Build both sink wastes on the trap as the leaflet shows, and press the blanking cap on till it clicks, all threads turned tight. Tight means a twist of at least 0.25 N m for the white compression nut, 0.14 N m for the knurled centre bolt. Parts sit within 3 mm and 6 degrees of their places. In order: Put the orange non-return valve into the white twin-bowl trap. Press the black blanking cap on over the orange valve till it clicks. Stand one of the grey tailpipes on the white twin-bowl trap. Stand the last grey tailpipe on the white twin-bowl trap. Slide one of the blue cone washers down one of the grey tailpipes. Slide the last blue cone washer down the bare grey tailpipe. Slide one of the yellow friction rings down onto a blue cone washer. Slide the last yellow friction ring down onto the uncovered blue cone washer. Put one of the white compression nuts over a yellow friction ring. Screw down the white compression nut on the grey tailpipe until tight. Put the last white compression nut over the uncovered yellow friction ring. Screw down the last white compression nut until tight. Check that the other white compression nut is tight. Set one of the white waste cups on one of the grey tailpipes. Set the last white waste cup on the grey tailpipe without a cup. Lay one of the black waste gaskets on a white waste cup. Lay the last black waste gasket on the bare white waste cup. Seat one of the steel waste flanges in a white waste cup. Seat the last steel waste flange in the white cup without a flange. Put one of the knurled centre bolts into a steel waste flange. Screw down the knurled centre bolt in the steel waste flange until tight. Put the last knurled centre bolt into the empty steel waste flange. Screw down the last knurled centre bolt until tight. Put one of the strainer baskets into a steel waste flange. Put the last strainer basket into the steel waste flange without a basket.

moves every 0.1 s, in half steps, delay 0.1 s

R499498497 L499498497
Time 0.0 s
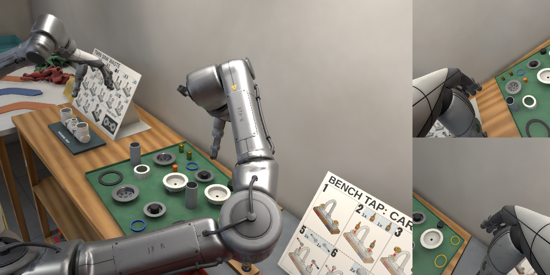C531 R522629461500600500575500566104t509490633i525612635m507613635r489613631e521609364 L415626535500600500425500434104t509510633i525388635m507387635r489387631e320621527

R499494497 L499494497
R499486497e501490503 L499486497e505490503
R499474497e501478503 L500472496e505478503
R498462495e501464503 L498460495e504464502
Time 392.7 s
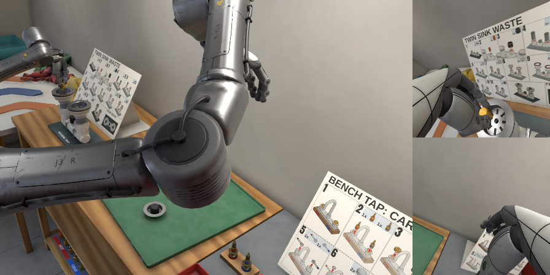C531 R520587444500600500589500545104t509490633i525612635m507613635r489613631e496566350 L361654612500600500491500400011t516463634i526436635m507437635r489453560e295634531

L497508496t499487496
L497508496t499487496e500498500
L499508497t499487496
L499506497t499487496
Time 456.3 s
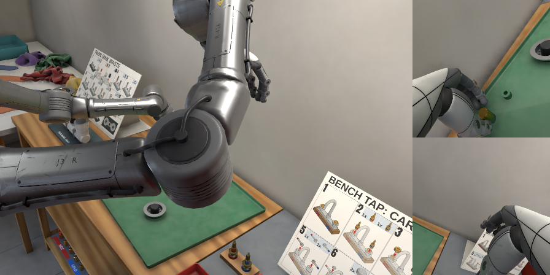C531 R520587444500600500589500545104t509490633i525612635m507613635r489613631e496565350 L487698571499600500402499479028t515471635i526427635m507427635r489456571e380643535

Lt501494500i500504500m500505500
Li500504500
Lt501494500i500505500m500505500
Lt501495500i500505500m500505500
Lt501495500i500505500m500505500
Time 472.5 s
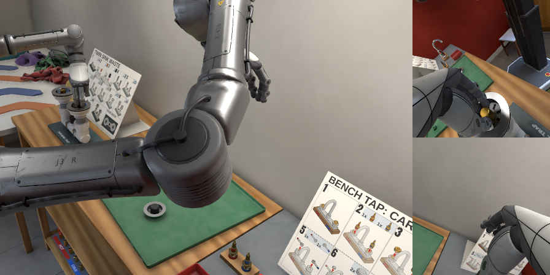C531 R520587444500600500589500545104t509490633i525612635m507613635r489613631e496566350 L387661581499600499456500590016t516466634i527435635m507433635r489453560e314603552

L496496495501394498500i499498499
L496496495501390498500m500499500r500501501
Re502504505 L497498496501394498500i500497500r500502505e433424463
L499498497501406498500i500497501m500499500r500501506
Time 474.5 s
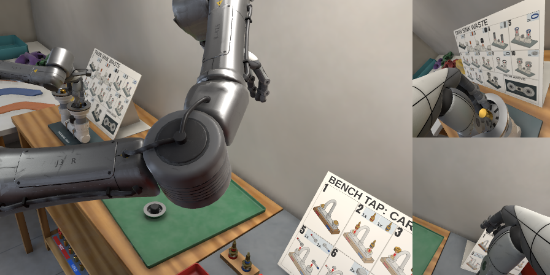C531 R520586444500600500589500545104t509490633i525612635m507613635r489613631e496566350 L386661581500600500511500401014t516467634i526439636m507436636r489457571e300612544

L498498495500524500500t501485497i498505498m499506497r500500497
L498496495500544500500t501484496i498507498m499507497
L497498496500568500500t501486496r500500497
L496498498500590500500t501487496i499508497r500500497
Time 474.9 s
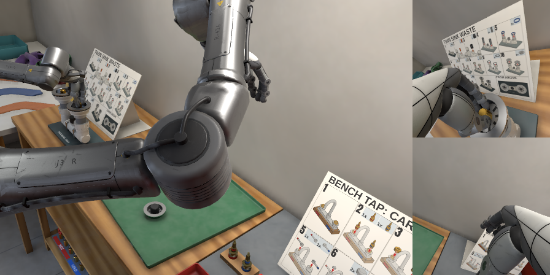C531 R520587444500600500589500545104t509490633i525612635m507613635r489613631e496566350 L386661581500600500488500401010t516464634i525439636m506436636r489457569e295609542

L496498498500606500500t500487496m500508497r500500497
L496500498501612498500t500487496r500500497
L498498499499606497500t500487496i498506498r500499497
Re501504503 L498498499499592497500t500487496r500499497e511388513
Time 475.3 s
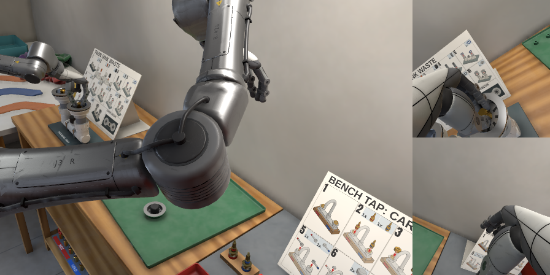C531 R520586444500600500589500545104t509490633i525612635m507613635r489613631e496566350 L386661580499600500423499436010t516464634i526440635m506436635r489457565e284599536

Re499494502 L497498501501580498500t500487496r500499497
L499498502501574498500t500486496m500507497r500499498
L499498502500572500500t500486496r500499498e541476525
L499498502500574500500t500486496r500498499
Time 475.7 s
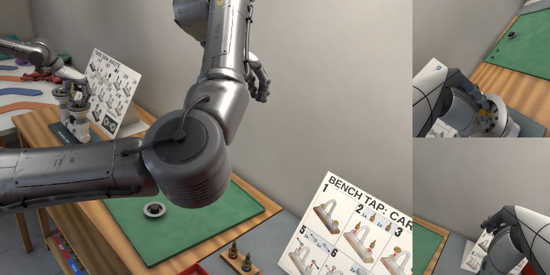C531 R520587443500600500589500545104t509490633i525612635m507613635r489613631e496566350 L386661580499600500401499489010t516464634i525440635m506436635r489455561e288581539

L499498502500580500500t499486496
L499498502498594499500t499486495
L502498501498604499500t499486495
L503498499498610499500t499487496
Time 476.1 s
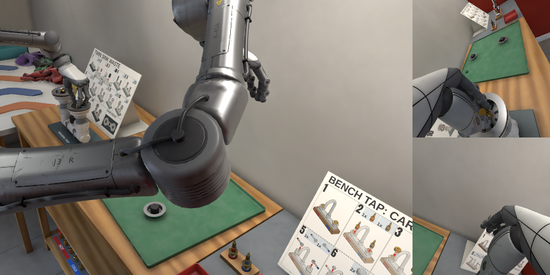C531 R520586444500600500589500545104t509490633i525612635m507613635r489613631e496566350 L386661581500600500413500549010t516464634i526439636m506436635r489454561e296589544

L503498499500608500500t499487496
L503496499499598502500t499487496
L504496497501576503500t498487496
L504496497501540503500t498487496
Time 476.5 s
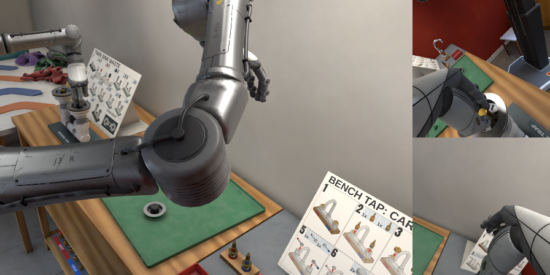C531 R520587444500600500589500545104t509490633i525612635m507613635r489613631e496566350 L386661581501600499468501595010t516464634i526439636m506436636r489453561e313602551

Lt498487496
L504496497500502500500t498487496
Lt498487496
Lt498487496
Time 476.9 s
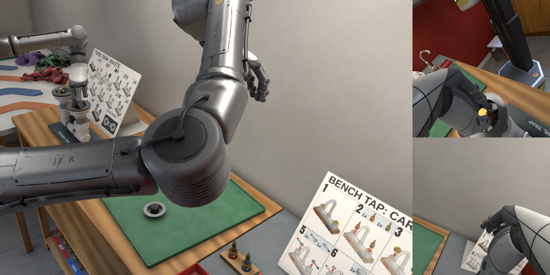C531 R520586444500600500589500545104t509490633i525612635m507613635r489613631e496566350 L386661581500600499478501598010t516464634i526439636m506436636r489453561e317604553

Lt498487496
Lt497487496e508526498
Lt497487496e513552493
Lt497487496e515556493
Lt497487496
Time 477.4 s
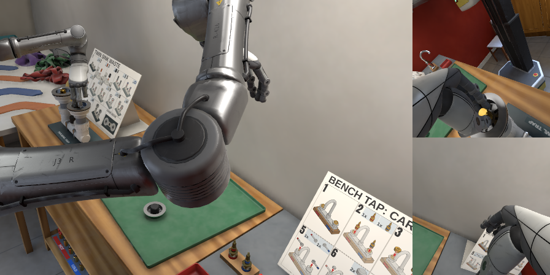C531 R520586444500600500589500545104t509490633i525612635m507613635r489613631e496566350 L386661581500600499478501598010t516464634i526439636m506436636r489453561e318609552

Lt497487496e513522498
Lt497487495
Lt497487495
Lt496487495
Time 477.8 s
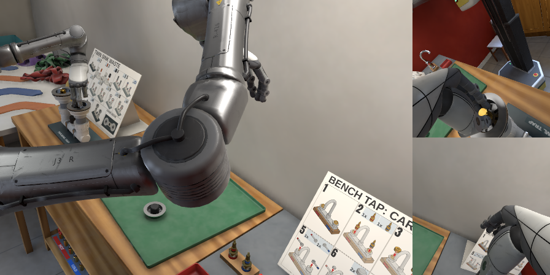C531 R520586444500600500589500545104t509490633i525612635m507613635r489613631e496566350 L386661581500600499478501598010t516464634i526439636m506436636r489453561e319614551

L499498497t496487496m500507497
Lt496487496
Lt496487496
Lt496486496
Lt496486496
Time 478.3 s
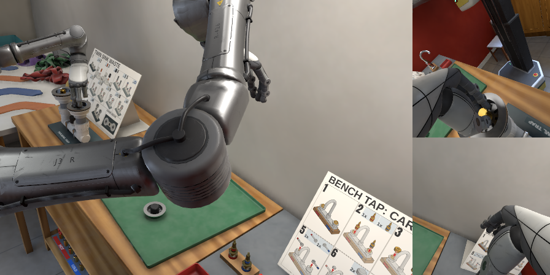C531 R520587444500600500589500545104t509490633i525612635m507613635r489613631e496566350 L386661581500600499478501598010t516464634i526439636m507436635r489453561e319614551

L499498497t496487496
Lt495487496
Lt495487496
Lt495487496
Lt495487495
Lt495487495
Lt495487495
Lt495487496i499506498
Lt496491497i499504498m500505498
L502496496t499497499i500501499m500501499e505494503
L504494497500498500500t500501500i500499500m500499500e504486505
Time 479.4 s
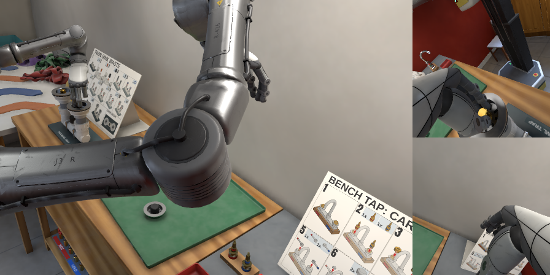C531 R520587444500600500589500545104t509490633i525612635m507613635r489613631e496565350 L386661581500600499478501598011t516464634i526439635m507436635r489453561e318614551

L504494497500492500500e500480504
L502494496502484501500i499499500m500499500e492480502
L500494496503460499500t500501500i499500500m500499500
L497496496501434498500t500503500i499498500m500497500
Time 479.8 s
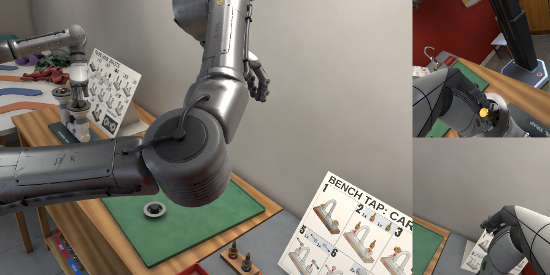C531 R520587444500600500589500545104t509490633i525612635m507613635r489613631e496566350 L386660581499600500469500595015t516466634i526436636m507434636r489453561e317610551

L496498498499410497500t499504500i499497500m500496500e424506468
L495498497500396500500i500497499
L496498495500388500500t500501500m500498500r500501501
L497498496501388498500t500499500i500496500r500502505
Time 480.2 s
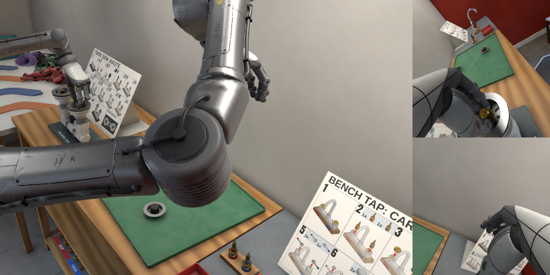C531 R520586444500600500589500545104t509490633i525612635m507613635r489613631e496565350 L386661581498600500417499556022t515470634i525433635m507430636r489453561e302608546

L499498497502390496500i500497500r500503507e425492454
L499498497502392496500r500502507e441504458
L498498495501394498500r500501505e459536462
L499498493503394499500r500500503
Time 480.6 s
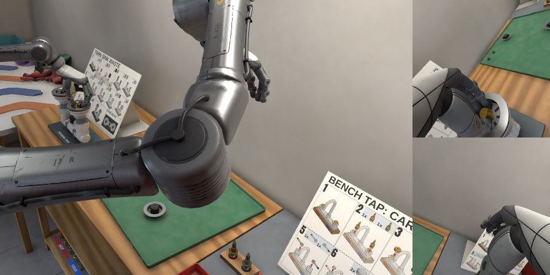C531 R520587444500600500589500545104t509490633i525612635m507613635r489613631e496566350 L386661581499600499402499480023t515469634i525430635m507430636r489457568e286606536

L500498496504390497500r500500502e508576481
L501498498504390497500i500501500m500502500r500500502
L501498498503402499500t501496500i500504500m500505500r500500501
L501498498504418502500m500505500
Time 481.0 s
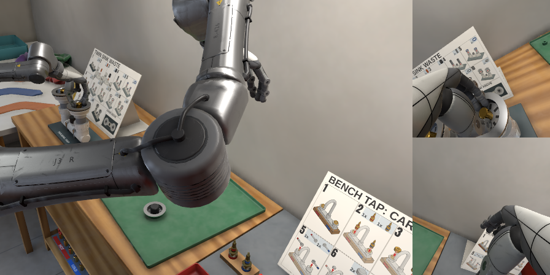C531 R520586444500600500589500545104t509490633i525612635m507613635r489613631e496566350 L386661581501600499444499417022t515469634i525430635m507431636r489457571e286619532

L499498497504446502500i500505500m500506499
L499498497502472501500t500501500i500505500m500506500
Li500505500m500501500
Lt500501500i500505500
